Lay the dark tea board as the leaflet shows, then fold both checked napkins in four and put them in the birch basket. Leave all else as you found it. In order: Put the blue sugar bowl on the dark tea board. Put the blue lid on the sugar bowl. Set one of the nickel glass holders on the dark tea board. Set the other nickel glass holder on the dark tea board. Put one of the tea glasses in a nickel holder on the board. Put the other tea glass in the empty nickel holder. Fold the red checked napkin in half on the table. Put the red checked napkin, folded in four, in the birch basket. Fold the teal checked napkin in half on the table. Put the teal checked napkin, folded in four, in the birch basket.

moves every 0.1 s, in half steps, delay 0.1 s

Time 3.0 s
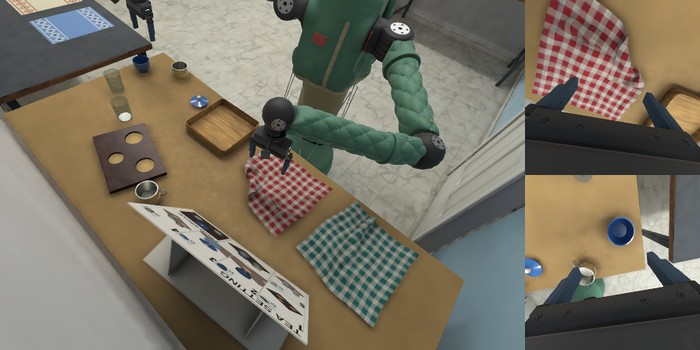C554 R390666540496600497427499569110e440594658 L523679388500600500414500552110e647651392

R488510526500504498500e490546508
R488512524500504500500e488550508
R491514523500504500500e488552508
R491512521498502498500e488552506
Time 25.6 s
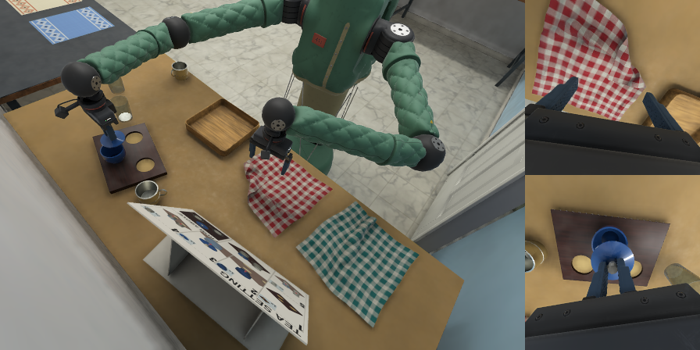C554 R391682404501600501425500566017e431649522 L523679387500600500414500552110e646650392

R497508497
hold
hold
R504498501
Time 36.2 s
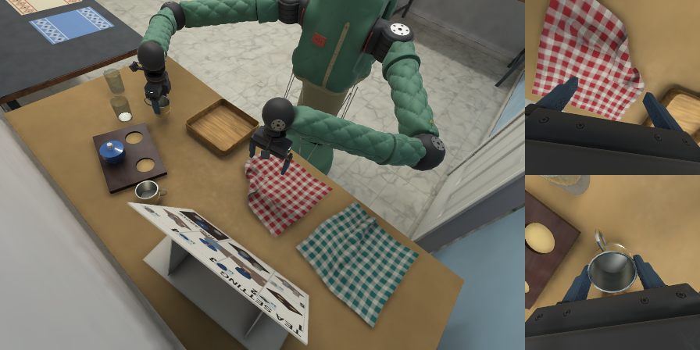C554 R420691456494600505518496598068e415661580 L523679388500600500414500552110e646651392

R495490394499546504500e519486381
R498490393499546504500e523478380
R497490395499542506500e527472379
R496488392499536506500e536484377
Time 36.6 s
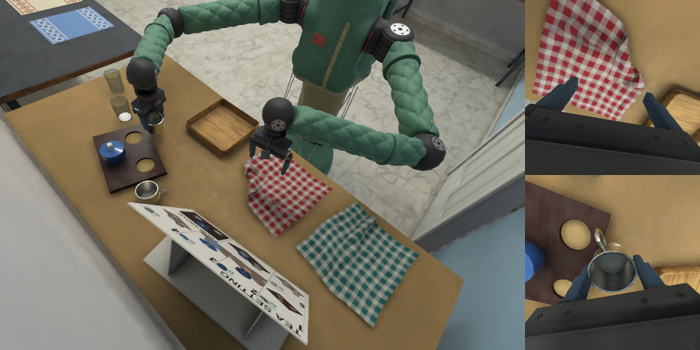C554 R419690432494600508551496586068e419656556 L523679387500600500414500552110e646650392

R496492392499532504500e545492373
R496496392499534504500
R498500401499540504500
R497506411499548504500
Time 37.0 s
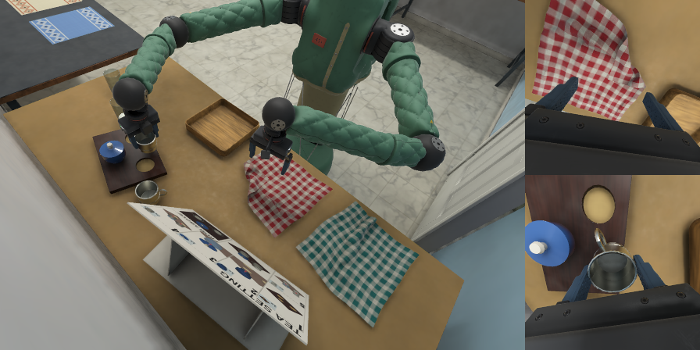C554 R418690409494599510572497570068e427653532 L523679387500600500414500552110e646650392

R498506434499546504500
R499508467499534504500
R500504492497520503500
R500500502498510502500
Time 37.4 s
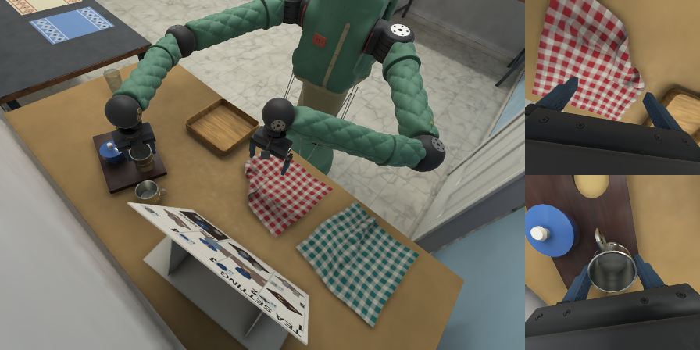C554 R417692397495599512589499546068e435653516 L523679387500600500414500552110e646650392

hold
L502498500
hold
hold
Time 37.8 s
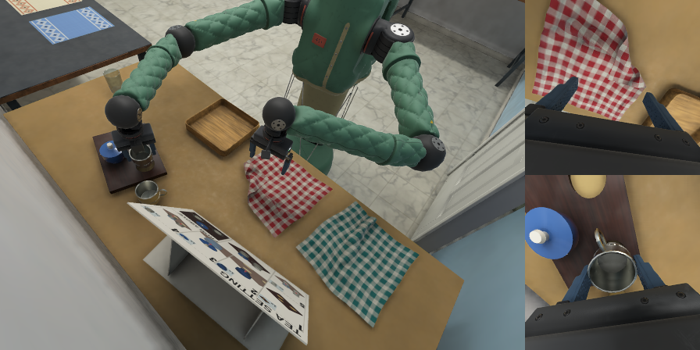C554 R417692397495599511590500544068e435653516 L523679387500600500414500552110e647650392

hold
R501496504
hold
hold
hold
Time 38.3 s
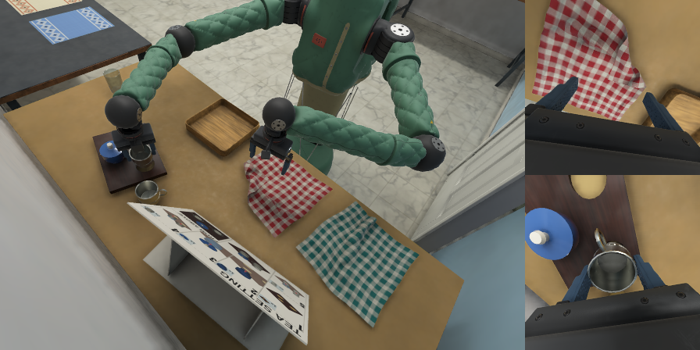C554 R417692397495599511590500544068e435653517 L523679387500600500414500552110e646650392

R502506500
R502518500
R502520502e513508480
R502512502
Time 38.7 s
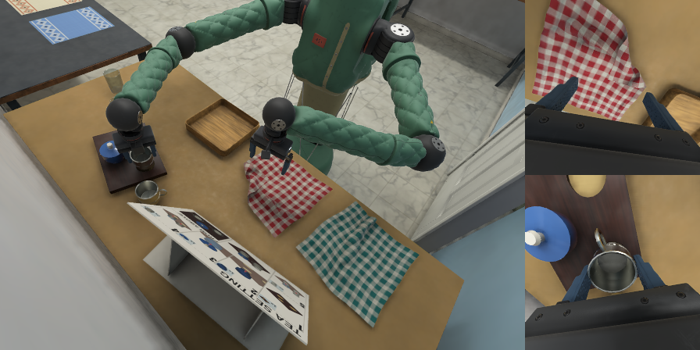C554 R417695397495599511590500544068e435654517 L523679387500600500414500552110e646650392

R502504500
R504502499498500500500
R505500497497500497500
R504500499493500496500
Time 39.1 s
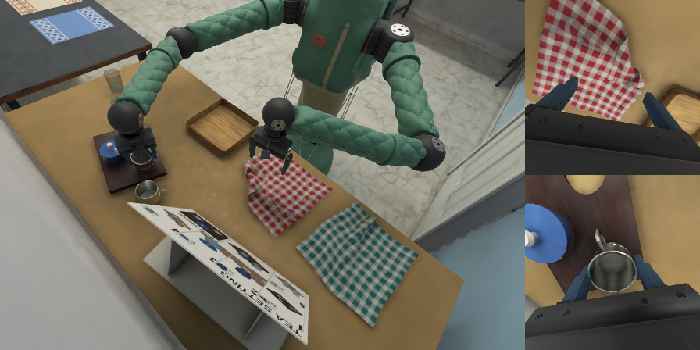C554 R417697397495599510590500544068e435655517 L523679388500600500414500552110e646650392

R502502500489500495500
R501502504487500495500
R501504506491500496500
R501504504493500496500
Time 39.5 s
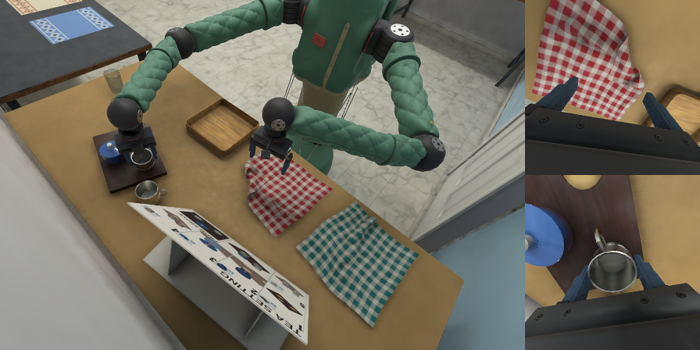C554 R417698397499600502590500544068e433657521 L523679388500600500414500552110e646650392

hold
hold
hold
R502500502500500500520
hold
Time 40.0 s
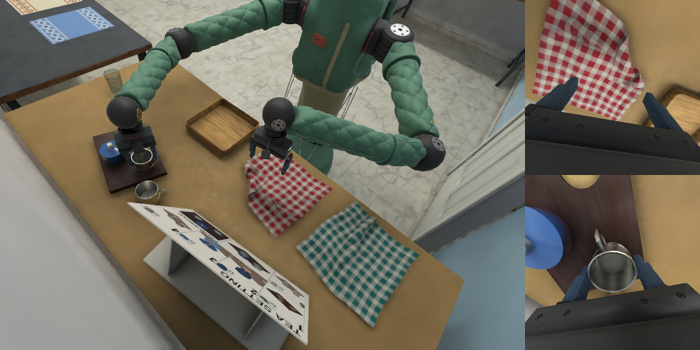C554 R417699397500600500590500544068e432659523 L523679387500600500414500552110e646651392

hold
hold
hold
hold
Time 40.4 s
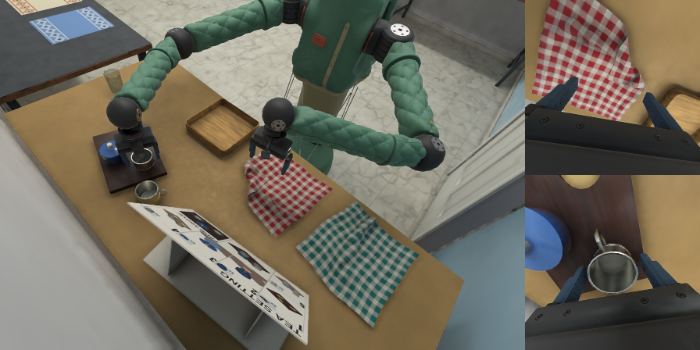C554 R417699397500600500590500544088e432659523 L523679387500600500414500552110e646651392

R504486501
R504472501
R514452503500496500500
R531434509500492500500e504474484
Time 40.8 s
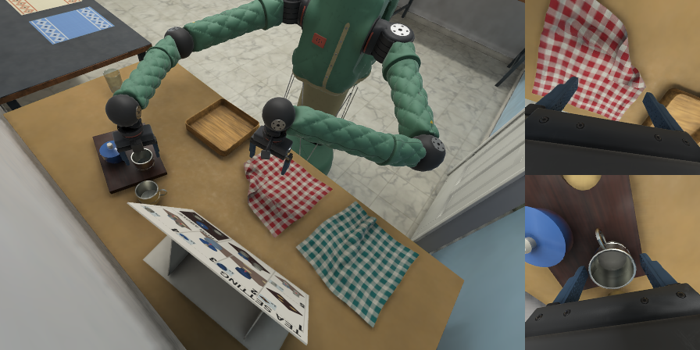C554 R417696397500600500590500544088e432658523 L523679387500600500414500552110e646650392

R558438515500490500500
R584464519500488500500
R585490495502486500500
R559504448500484500500
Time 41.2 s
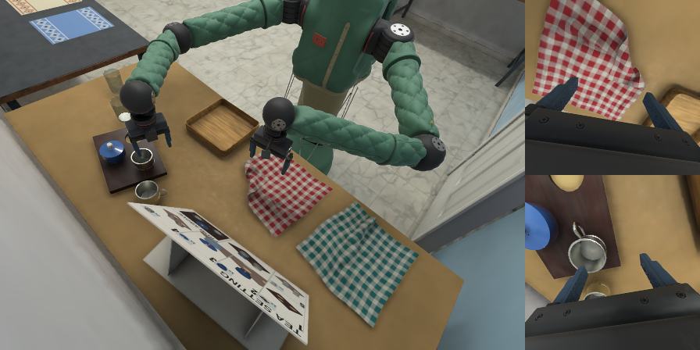C554 R431686400500600500586500551088e431655525 L523679388500600500414500552110e647650392

R526506412500484500500
R498506401500488500500
R481502401500492500500e583466385
R472500406500492500500
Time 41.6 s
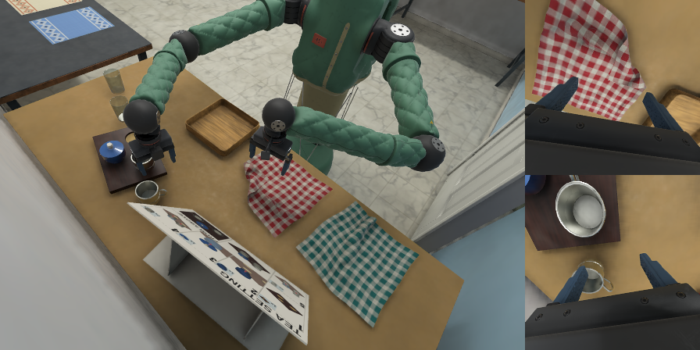C554 R434688381501600501580499560088e440654509 L523679387500600500414500552110e646651392

R472498422498494502500
R480500450498496502500
R486498472
hold
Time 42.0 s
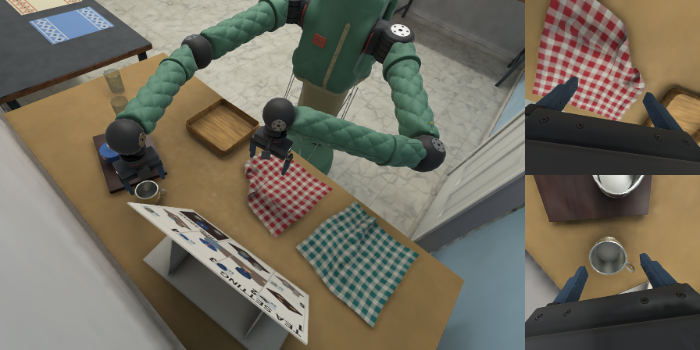C554 R429689366501600501578499563088e455646491 L523679387500600500414500552110e646650392

hold
hold
hold
R499506506
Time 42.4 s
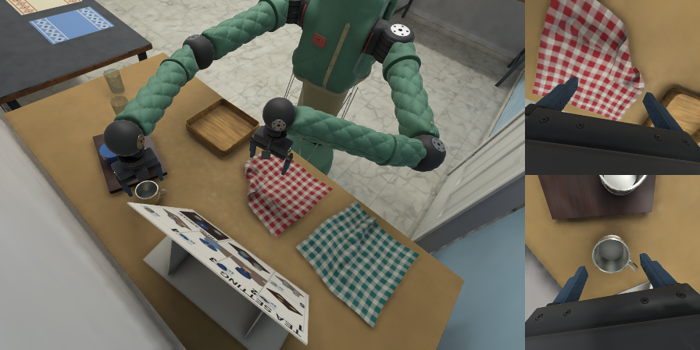C554 R428689365500600500578500563088e457645489 L523679387500600500414500552110e647650392

R496520509
R496538507
R499548506
R501542504
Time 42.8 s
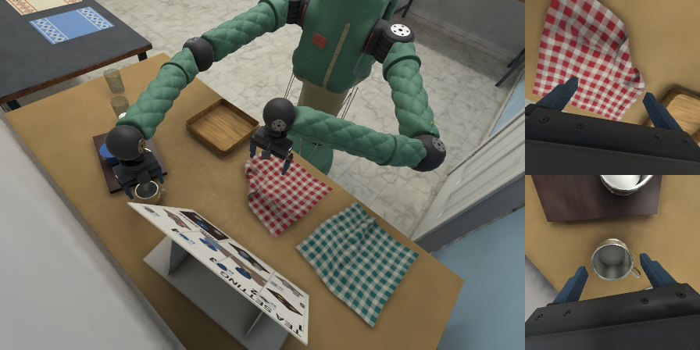C554 R428695366500600500578500563088e457648490 L523679387500600500414500552110e647650392

R501530504
R502512502
hold
hold
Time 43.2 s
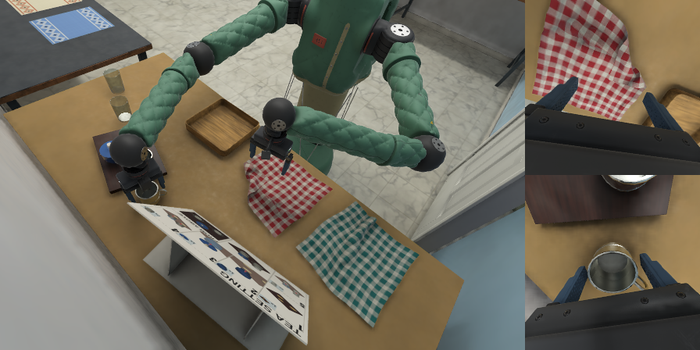C554 R427701366500600500578500563088e457652490 L523679387500600500414500552110e647650392

R501496504500500500470
hold
hold
hold
hold
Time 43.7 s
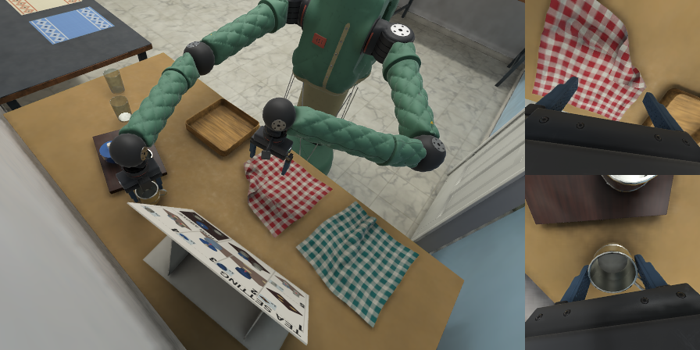C554 R427701366500600500578500563068e457652490 L523679387500600500414500552110e647650392

hold
R503494505
R503482505500492500500
R501464506500482502500
R495440511499468504500e512466484
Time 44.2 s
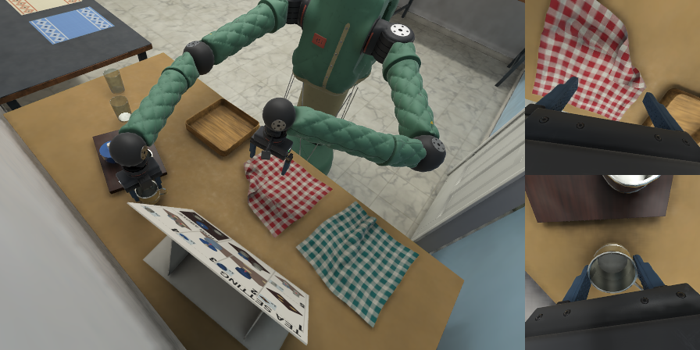C554 R427698366499600500574500568068e456651491 L523679387500600500414500552110e647650392

R491424523499452504500
R485420538500442502500
R478428550500442502500
R471438565499442504500
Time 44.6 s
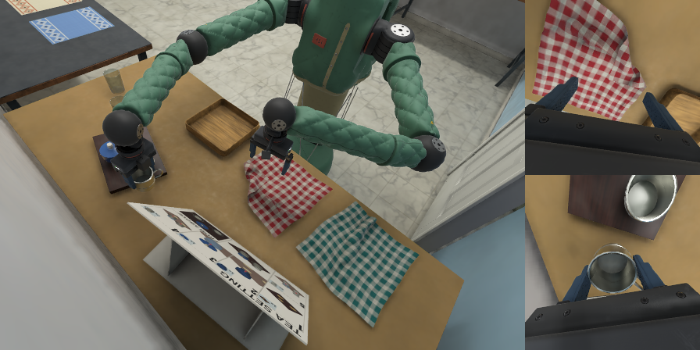C554 R425684372497600499546502589068e451645496 L523679387500600500414500552110e647650392

R466444578499440504500e450488558
R464456588500446502500e448492566
R460462594500448502500e448494574
R460472596502450502500
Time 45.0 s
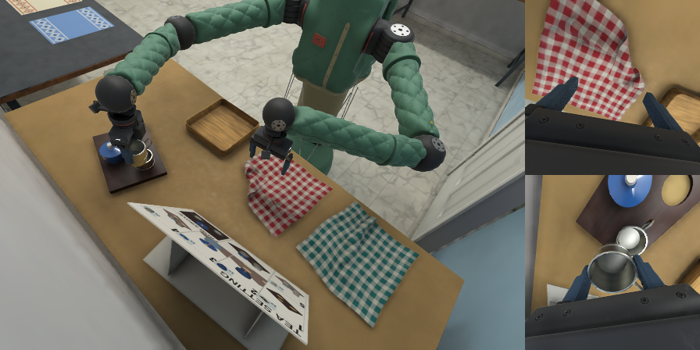C554 R417674389495600496505504600068e437642513 L523679387500600500414500552110e647650392

R460478596502450502500
R460486596500448502500
R460494594499444504500
R464506588501442504500
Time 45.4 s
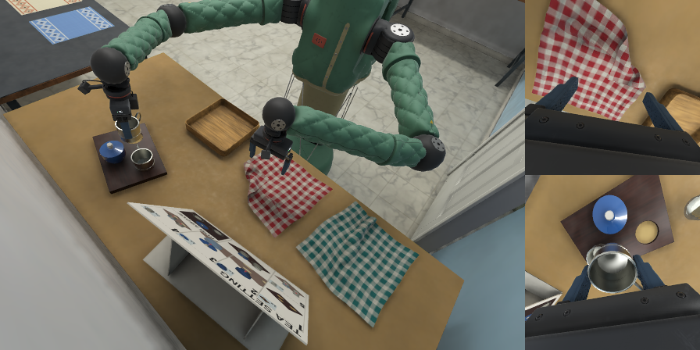C554 R408671409494600494466504594068e425642533 L523679388500600500414500552110e646651392

R468520577501440504500e477514565
R473536564499440504500e483520558
R480548553499440504500e487524546
R488560534501442504500e495530530
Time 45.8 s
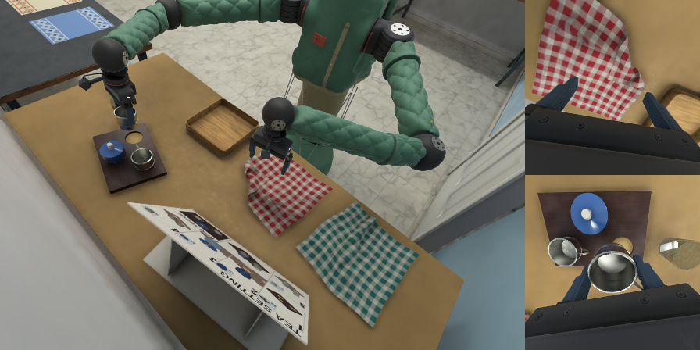C554 R401677425494599491428502570068e418645552 L523679388500600500414500552110e647650392

R493568523501446504500e499532514
R499554512500460502500e501524504
R501536506500474502500e503520495
R504514501
